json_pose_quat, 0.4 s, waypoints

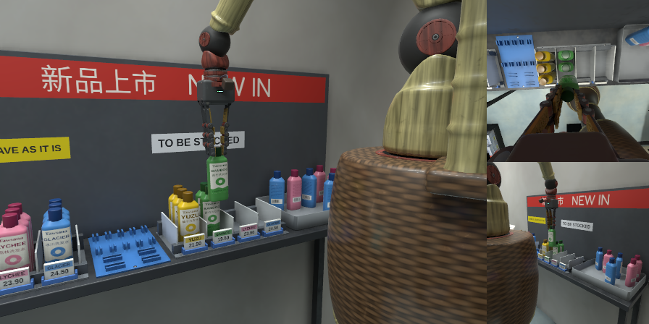R 544 -6 266, 0 -1 -100, -42 -91 1, 25. Base. Camera -35 662 368, 58 -80 -16, -81 -59 0
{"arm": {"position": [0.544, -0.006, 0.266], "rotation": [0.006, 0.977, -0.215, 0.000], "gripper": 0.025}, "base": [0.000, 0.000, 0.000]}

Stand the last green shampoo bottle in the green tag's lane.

{"arm": {"position": [0.546, -0.001, 0.203], "rotation": [0.002, 0.976, -0.216, 0.000], "gripper": 0.018}}
